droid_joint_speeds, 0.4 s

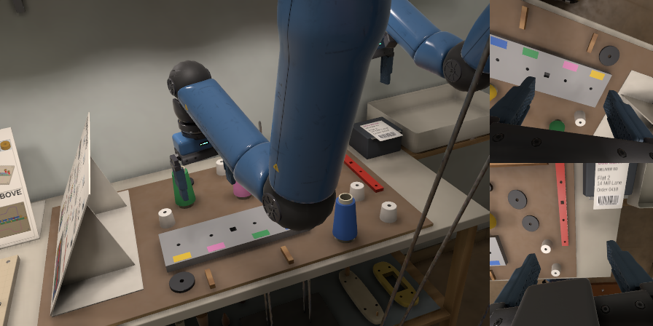R joints 4 26 88 0 -114 -4, 577 -251 272, 0 0 -100, 0 -100 0, 94. L joints 6 7 105 0 -112 -6, 465 258 214, 0 0 -100, 0 100 0, 94. Torso joints 845. Base. Camera -260 473 694, 80 -33 -51, -44 -89 -10

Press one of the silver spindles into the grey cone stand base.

[0.00, 0.00, -0.01, 0.00, 0.00, 0.00, 0.00, -0.08, -0.01, -0.01, -0.03, 0.17, -0.57, 0.00, 0.000, 0.000, 0.000, 0.000]
